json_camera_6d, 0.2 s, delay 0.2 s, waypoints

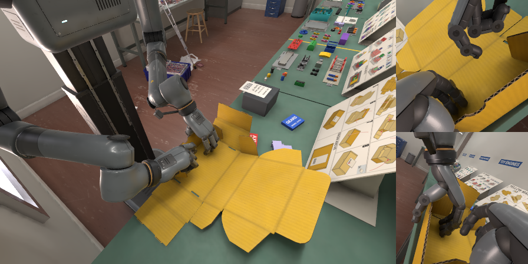R -36 100 573, 32 39 86, 74 -67 2, 35, tips 18 11 112, 27 81 113, 6 44 75, -13 40 67. L 7 50 672, 3 67 74, -79 -44 43, 50, tips 17 -12 123, 26 -79 124, 6 -78 124, -15 -75 121. Base. Camera 1347, -6 -68 -73
{"right": {"position": [-0.036, 0.100, 0.573], "rotation": [-0.584, -0.633, 0.508, 0.745, -0.667, 0.024], "gripper": 0.035, "thumb": [0.018, 0.011, 0.112], "index": [0.027, 0.081, 0.113], "middle": [0.006, 0.044, 0.075], "ring": [-0.013, 0.040, 0.067]}, "left": {"position": [0.007, 0.050, 0.672], "rotation": [-0.612, 0.600, -0.516, -0.790, -0.437, 0.429], "gripper": 0.050, "thumb": [0.017, -0.012, 0.123], "index": [0.026, -0.079, 0.124], "middle": [0.006, -0.078, 0.124], "ring": [-0.015, -0.075, 0.121]}, "base": [0.000, 0.000, 0.000]}

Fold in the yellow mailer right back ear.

{"right": {"position": [-0.041, 0.119, 0.563], "rotation": [-0.460, -0.653, 0.601, 0.822, -0.570, 0.009], "gripper": 0.034, "thumb": [0.018, 0.012, 0.112], "index": [0.027, 0.081, 0.113], "middle": [0.006, 0.044, 0.076], "ring": [-0.013, 0.040, 0.067]}, "left": {"position": [0.006, 0.055, 0.681], "rotation": [-0.613, 0.604, -0.510, -0.790, -0.458, 0.407], "gripper": 0.050, "thumb": [0.017, -0.015, 0.123], "index": [0.027, -0.080, 0.125], "middle": [0.006, -0.079, 0.125], "ring": [-0.016, -0.075, 0.121]}, "base": [0.000, 0.000, -0.001]}
